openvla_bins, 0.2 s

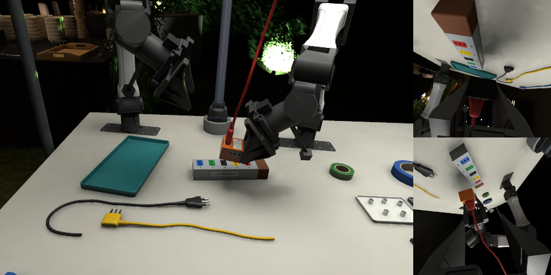R -44 -92 630, 79 50 35, 6 -64 77, 75. L 94 39 659, -79 44 42, -14 54 -83, 50. Camera 423, 5 -89 -45

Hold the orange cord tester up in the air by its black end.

134 128 127 128 128 127 255 109 104 136 144 108 132 135
